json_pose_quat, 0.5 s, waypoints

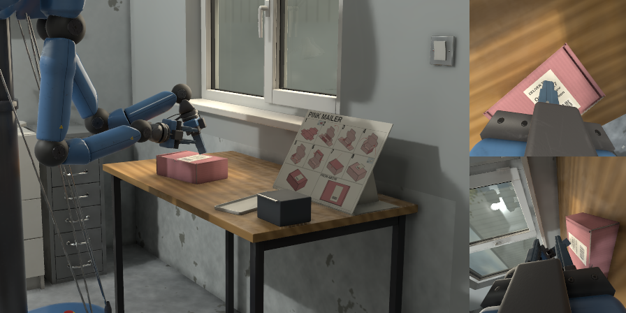R 514 -24 939, 90 41 -17, -16 -7 -98, 30. L 592 113 860, 31 -15 -94, -43 -90 0, 0. Base. Camera -134 -2336 1312, 32 93 -18, 94 -33 0
{"right": {"position": [0.514, -0.024, 0.939], "rotation": [0.541, -0.643, 0.416, -0.347], "gripper": 0.030}, "left": {"position": [0.592, 0.113, 0.860], "rotation": [0.039, 0.961, -0.217, 0.168], "gripper": 0.000}, "base": [0.000, 0.000, 0.000]}

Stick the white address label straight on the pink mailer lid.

{"right": {"position": [0.514, -0.024, 0.940], "rotation": [0.539, -0.639, 0.422, -0.350]}, "left": {"position": [0.569, 0.104, 0.844]}}
